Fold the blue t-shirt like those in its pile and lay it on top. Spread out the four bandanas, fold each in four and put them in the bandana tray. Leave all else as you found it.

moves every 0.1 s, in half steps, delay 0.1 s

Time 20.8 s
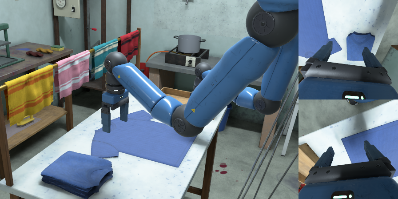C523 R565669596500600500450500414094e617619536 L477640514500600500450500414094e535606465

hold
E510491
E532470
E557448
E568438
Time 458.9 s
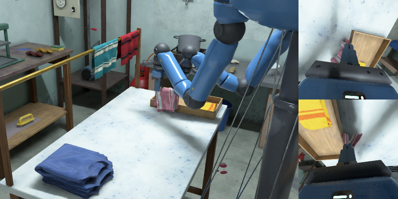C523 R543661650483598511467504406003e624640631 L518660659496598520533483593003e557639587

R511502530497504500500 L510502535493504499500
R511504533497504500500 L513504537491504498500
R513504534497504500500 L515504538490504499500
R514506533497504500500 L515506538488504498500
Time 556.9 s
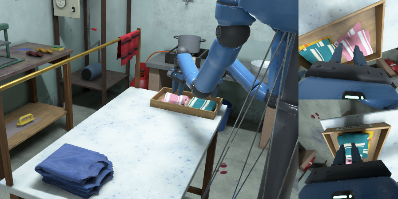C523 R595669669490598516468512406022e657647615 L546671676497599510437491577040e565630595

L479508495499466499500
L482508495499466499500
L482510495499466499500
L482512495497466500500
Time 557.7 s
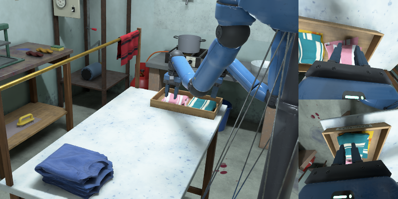C523 R595669669490598516468512406022e657647615 L537677674496600503406495533040e562628596

L492524497495476494500
L494520497497482494500
L497516497499488496500
L499508499499494499500
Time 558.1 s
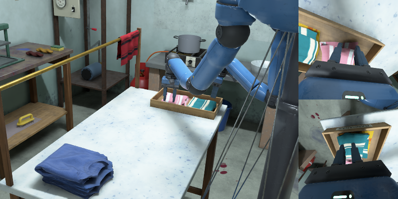C523 R595669669490598516468512406022e657647615 L536681673499600500402499519040e560627597

hold
hold
hold
L499502499500498500500
L497504500500496500500
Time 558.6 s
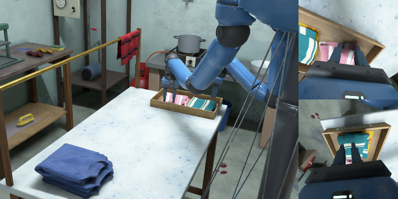C523 R595669669490598516468512406022e657647615 L536682673499600500402499518040e560627597

L497506500501494499500
L497508500501492499500
L497512497500492500500
L499512499
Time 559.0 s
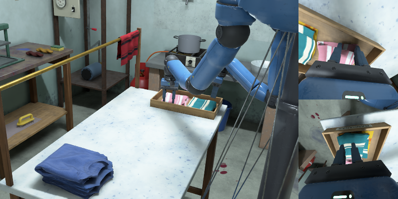C523 R595669669490598516468512406022e657647615 L535684673500600500401500512040e559627597

L499514499500498500500
L500512500
L500512500
L500510500
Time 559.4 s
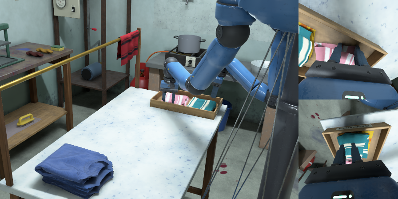C523 R595669669490598516468512406022e657647615 L535687673500600500401500511040e559627597

L500506500
L500504500
hold
hold
